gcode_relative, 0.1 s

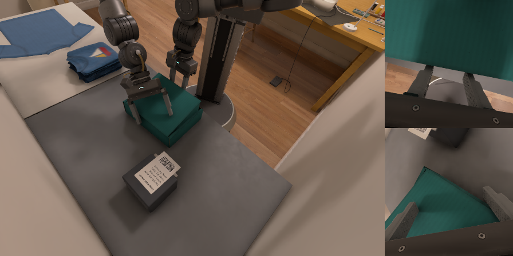R 672 -57 77, 42 54 -73, 44 -82 -36, 109. L 501 -43 89, 16 -5 -99, -33 -94 0, 50. Base. Camera 1035 168 625, -56 -13 -82, -36 93 10

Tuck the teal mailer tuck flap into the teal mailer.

T1 G91 G1 X-0.1 Y0.0 Z0.0 A0.0 B-0.5 C-0.1 S108.6
T2 G91 G1 X-1.4 Y0.6 Z0.7
